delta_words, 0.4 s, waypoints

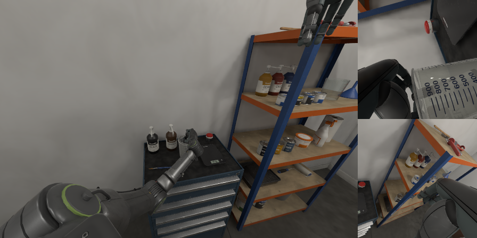R 368 -32 445, 0 100 0, 62 0 79, 114, tips 18 -13 147, 25 124 148, 5 125 149, -15 125 145, -33 123 122. L 36 571 822, -65 34 68, -68 13 -72, 5, tips 21 -40 127, 21 -70 130, 7 -54 75, -12 -51 67, -26 -49 60. Camera 731, 0 45 89, 100 0 0

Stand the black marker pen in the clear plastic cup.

R right 0 tipaway 0 L down 2 tipaway 0 close 5t501497499i500503498m500501501r500500500l501501500
